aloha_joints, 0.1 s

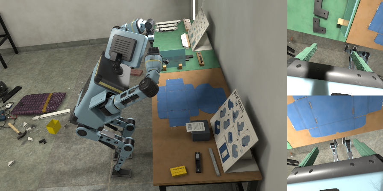R joints 155 11 -82 93 -62 100 -93, 432 13 224, 0 0 -100, 0 -100 0, 110. L joints 40 113 19 104 118 -103 21, 404 475 223, 0 0 -100, 0 -100 0, 110. Torso joints 231. Base. Camera 494 -1551 1326, -9 78 -63, 99 1 -12
[0.691, 1.964, 0.333, 1.814, 2.057, -1.806, 0.364, 1.00, 2.702, 0.189, -1.439, 1.627, -1.083, 1.748, -1.627, 1.00, 0.231, 0.000, 0.000, 0.000]

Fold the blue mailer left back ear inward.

[0.710, 1.929, 0.319, 1.799, 2.054, -1.811, 0.365, 1.00, 2.702, 0.188, -1.439, 1.626, -1.083, 1.748, -1.627, 1.00, 0.231, 0.000, 0.000, 0.000]
